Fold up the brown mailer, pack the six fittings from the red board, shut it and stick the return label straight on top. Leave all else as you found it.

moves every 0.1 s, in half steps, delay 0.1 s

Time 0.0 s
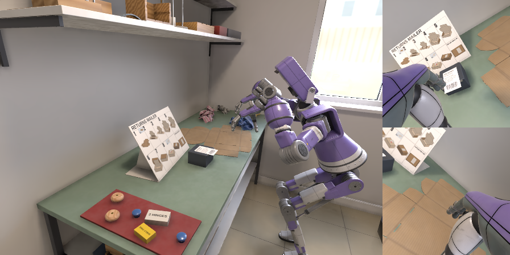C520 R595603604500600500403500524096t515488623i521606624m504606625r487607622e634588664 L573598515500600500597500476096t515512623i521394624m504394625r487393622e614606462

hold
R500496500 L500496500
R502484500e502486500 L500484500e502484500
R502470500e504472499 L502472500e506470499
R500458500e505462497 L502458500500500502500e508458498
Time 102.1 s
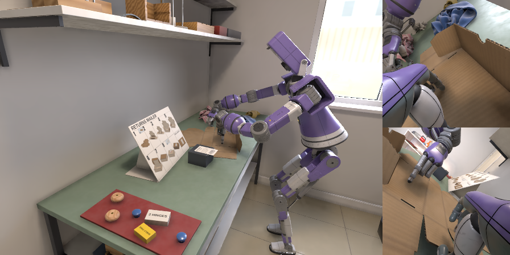C520 R542648658473592471468463413029t516516607i516578607m506544574r490540566e626588678 L559651605499600502483501402066t519510623i515401625m506456575r490460566e597605523

Li499502500
Lt500498500i499503501
R496492491502502500500 Li500504501
R494476485505504497500t500499500
R492466475509504494500
R492464467515502493500 Lt499499501
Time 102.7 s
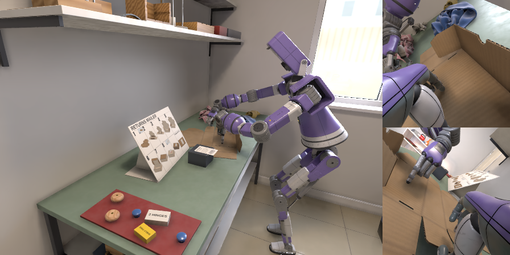C520 R541645656474593473465465413030t516516607i516578607m506544574r490540566e627585681 L559651605499600502483502402064t519509622i515403626m506456575r490460566e597605523

R492468463521502491500 Lt499499500i501503501
R493474459523500491500t499500500
R491480453521502491500 Lt499499500
R488488449514506491500e477466489 Lt500499501
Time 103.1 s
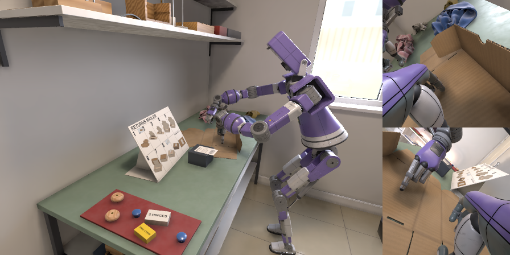C520 R540639648480597488463481409030t516516607i516578607m506544574r490540566e625578683 L559651605499600502483502401064t519509622i515404626m506456575r490460566e597605523

R488494447508506492500
R487502443 Lt499499500
R489514443 Lt498499500
R489524445
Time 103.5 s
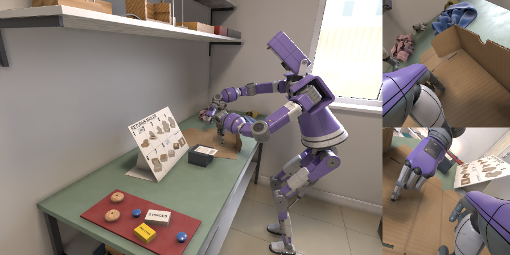C520 R537638637484599494459488410030t516516607i516578607m506544574r490540566e621576678 L559651605499600502483502401064t519509623i515404626m506456575r490460566e597605523

R491536451 Lt499499500i501502500
R493546461 Lt499499500
R496546474 Li501501500
R496540484e491518479 Li500502501
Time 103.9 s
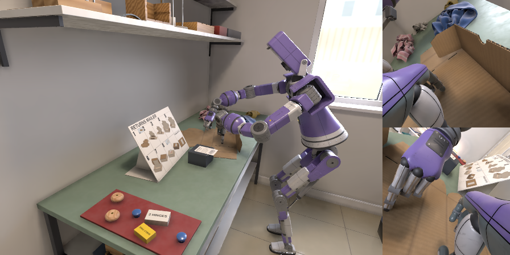C520 R536646627485599494459488409030t516516607i516578607m506544574r490540566e618581672 L559651605499600502483502401064t519509623i516404626m506456575r490460566e597605523

R498530492 Li500503501
R498514498 Li501502501
hold
R500502500
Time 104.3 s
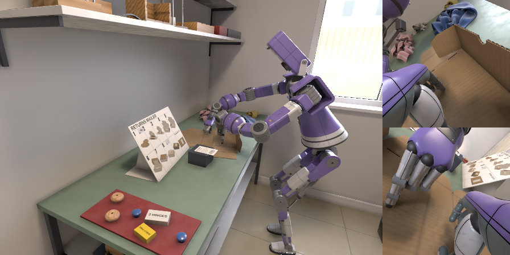C520 R536651626484599494459488410030t516516607i516578607m506544574r490540566e617582670 L559651605499600502483502401064t519509623i515404626m506456575r490460566e597605523

R501480504 Li501501500
R503438512
R507418531 Li501500500
R515428558e526456550
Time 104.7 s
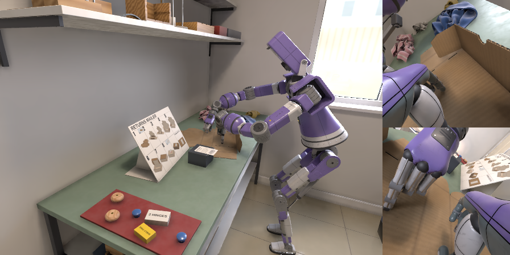C520 R536643627484598494459488410030t516516607i516578607m506544574r490540566e619577676 L559651605499600502483502401064t519508623i516404626m506456575r490460566e597605523

R522448579500498498500e532466548 Li500499500
R528458588500496498500 Lt498500500
R540476585499490496500
R555500580498484492500
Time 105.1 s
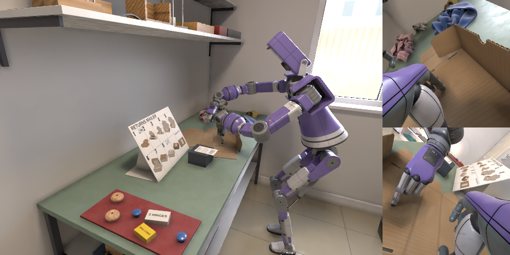C520 R541632644484599494461488409030t516516607i516578607m506544574r490540566e626572686 L559651605499600502483502401064t519508623i516403626m506456575r490460566e597605523

R565520575497478488500
R568528571497474488500e524508517 Li500499499
R571532570497472486500e519508512 Li500498499
R571532566497472486500e514510507
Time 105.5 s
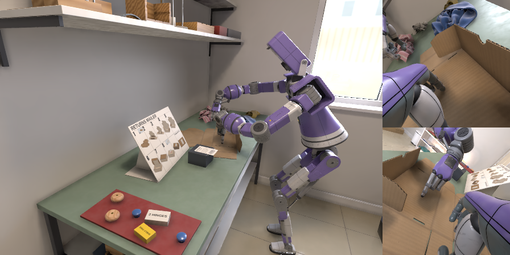C520 R556635660493599490476489404030t516516607i516578607m506544574r490540566e633574690 L559651605499600502483502401064t518509623i515403626m506456575r490460566e597605523

R573534567497474486500e512512508 Li500499500
R571532568497474488500
R555524553498478490500
R526514525 Li501501500
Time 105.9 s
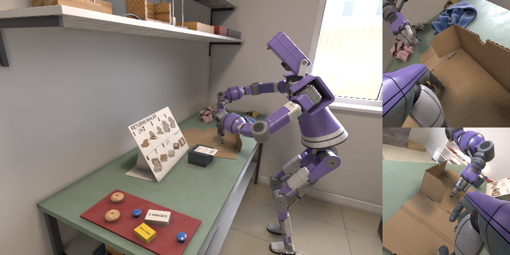C520 R571642674503599487494487401030t516516607i516578607m506544574r490540566e635576692 L559651605499600502483501401064t518509623i515402625m506456575r490460566e597605523

R505506505
Li500501500
Li500502501
Li500503501
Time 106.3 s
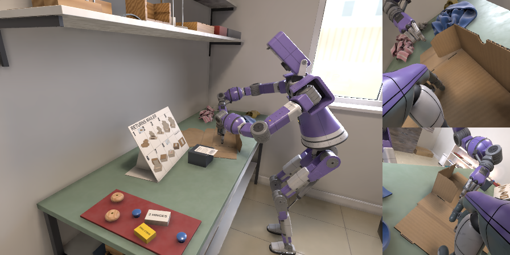C520 R573643676505599487496487401030t516516607i516578607m506544574r490540566e635577691 L559651605499600502483501401065t518509623i516402625m506456575r490460566e597605523

hold
R500500500
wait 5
Li500503501
hold
Lt498499500
hold
Li500502500
Li500501500
hold
Li500501500
hold
hold
hold
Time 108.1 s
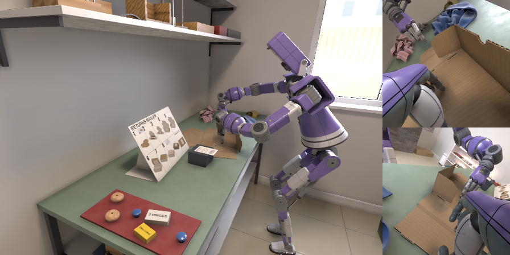C520 R573643676505599487496487401030t516516607i516578607m506544574r490540566e635576692 L559651605499600502483502401064t518509623i515403626m506456575r490460566e597605523

hold
hold
hold
hold
Li501502501
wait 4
Li500501500
R489502496502504502500 L497504497t498499500
R459506483504512507500 L488496491498498498500i500500499
R429510469505522513500 L478494485498496498500
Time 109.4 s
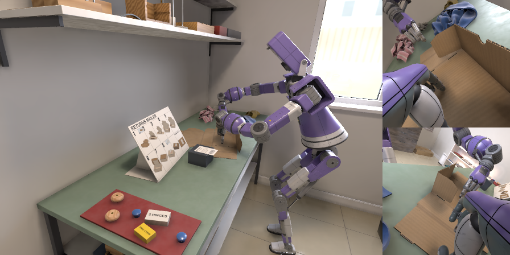C520 R571643675504599488494488401030t516516607i516578607m506544574r490540566e634577691 L559651605499600502483501401064t518508623i516402626m506456575r490460566e596605523

R418512463506526515500 L478506486498494498500t498502501i500498500
R418512465506526517500 L486522491t499503501i500493499
R418514465506526517500e475504473 L495532495t499503500i499493498
R424520464506524515500 L500540498i498493498
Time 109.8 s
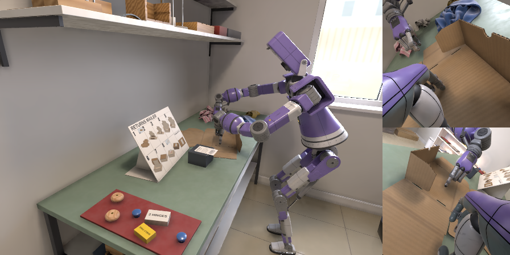C520 R554645667491599492478491403030t516516607i516578607m506544574r490540566e628579685 L555651602500600501486501401068t516510624i517399625m506456575r490460566e596604523

R437532459507518511500 Lt499501500i499495498
R459540462508512506500 Li499495498
R477526479
L500536492t498499500
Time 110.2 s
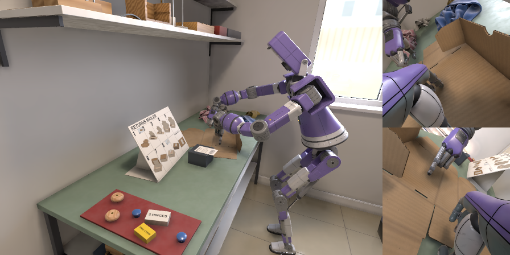C520 R543651660484599499467493406030t516516607i516578607m506544574r490540566e624582679 L555651603500600501486501401073t516513623i515394623m506456575r490460566e596604524

hold
Li500499499
Li500501500
Lt498499501i500503501
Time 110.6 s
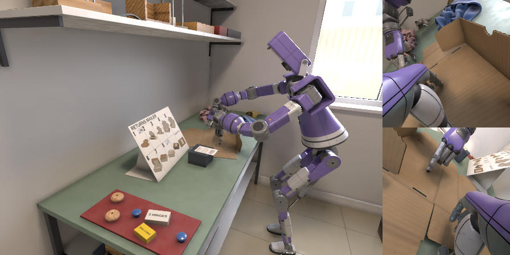C520 R543652660483599499467493406030t516516607i516578607m506544574r490540566e624582679 L555651603500600501486501401073t516513623i515394623m506456575r490460566e596604524

R494502501 Li500506502
Lt498498501i500507503
Li500509503
Lt497497501i500510503
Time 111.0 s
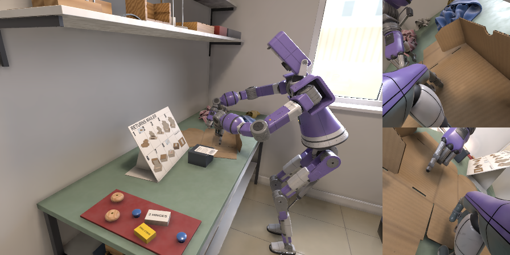C520 R542652660483599499466493406030t516516607i516578607m506544574r490540566e623582679 L555651603500600501486501401074t516514622i515395624m506456575r490460566e596604524

Lt497496501i500511503
Li500512503
Lt497495501i500513503
Li501513503
Lt497494502
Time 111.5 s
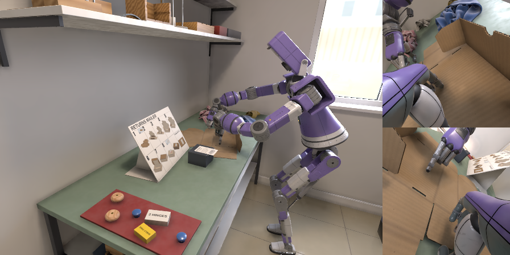C520 R542652660483599499467493406030t516516607i516578607m506544574r490540566e623582679 L555651604500600502486502401074t515515622i515396624m506456575r490460566e596605524

Lt497493502
Lt497492502
Lt497491502
Lt497491503
Lt497490503
hold
Lt497490503
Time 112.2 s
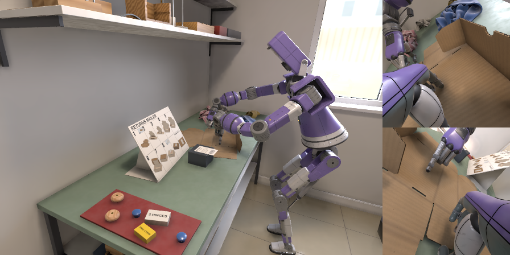C520 R542651660483599499467493406030t516516607i516578607m506544574r490540566e623582679 L555651604500600501487501401074t515514622i515396624m506456575r490460566e596605524

Lt497489503i501513503
hold
Lt497489503
hold
Lt497488503
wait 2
Lt497487503
hold
R496504501
hold
Lt497486503
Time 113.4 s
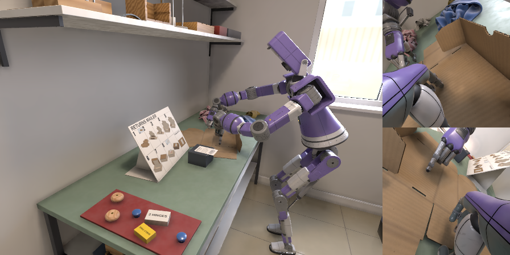C520 R542652660483599499467493406030t516516607i516578607m506544574r490540566e623582679 L555651603500600501487501401073t515514622i515395624m506456575r490460566e596604524

hold
Lt497486504
hold
Lt497485504
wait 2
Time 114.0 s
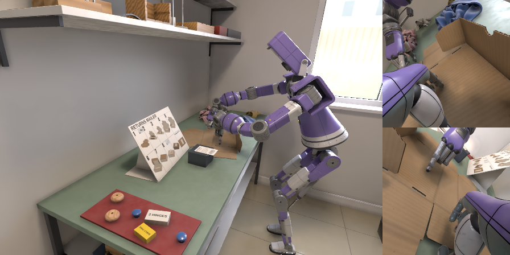C520 R542652660483599499467493406030t516516607i516578607m506544574r490540566e623582679 L555651603499600501487501401072t515513623i515395624m506456575r490460566e596604524

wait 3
Lt497485504
hold
R496504499
R495514497 L501538494
R494526493 L501538496
R495524489498500500500 L503538497
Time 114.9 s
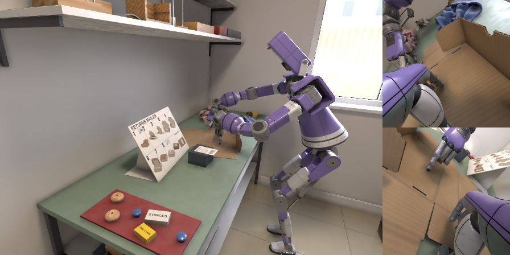C520 R542654659483599499467493406030t516516607i516578607m506544574r490540566e623583677 L555651603499600501487501401072t515513623i515395624m506456575r490460566e596604524

R495512487496500501500 L504538499
R495504489496500501500 Lt497484504
R494504491494500501500t501500500
Lt498482504
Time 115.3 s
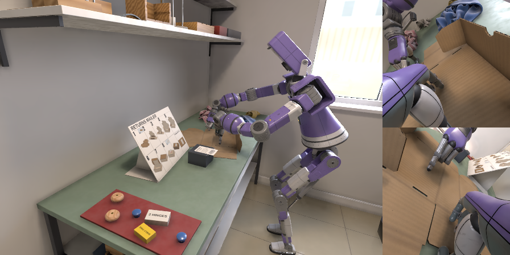C520 R542654657482598496466490406031t515515607i516578607m506544574r490540566e623584677 L555651604500600502487502401073t514514622i515397624m506456575r490460566e596605524

hold
R497504495492500502500
R497502497485500506500 Lt498480504
R497500497483498506500 Lt499480504
